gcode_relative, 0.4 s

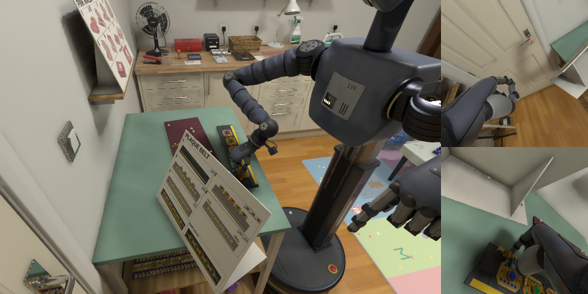R 389 -120 53, 0 0 -100, 99 -17 0, 2, tips 15 34 124, 16 58 126, 7 45 63, -10 42 56, -22 42 51. L 397 384 414, 0 0 -100, -100 0 0, 0, tips 33 -78 94, 28 -110 122, 5 -40 64, -10 -38 59, -22 -37 55. Base. Camera 729 474 718, -31 -72 -62, -93 37 3

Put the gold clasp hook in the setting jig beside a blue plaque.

T1 G91 G1 X-22.9 Y10.7 Z-5.0 A0.0 B0.0 C0.0 S0.0
